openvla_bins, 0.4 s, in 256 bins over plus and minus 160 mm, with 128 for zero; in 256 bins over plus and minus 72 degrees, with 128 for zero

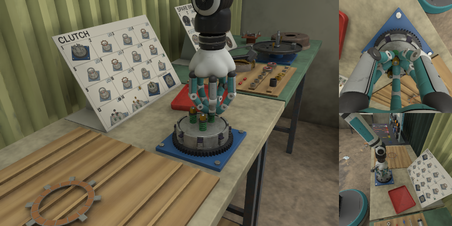R 104 -15 676, 6 89 46, -66 38 -65, 16, tips 0 -17 146, 19 -2 147, 10 13 146, -7 13 146, -15 -5 146. Camera 398, -6 -89 -45

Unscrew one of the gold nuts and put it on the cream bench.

128 128 127 133 199 164 22 128 128 128 128 128 128 127 128 128 128 128 128 128 128 128
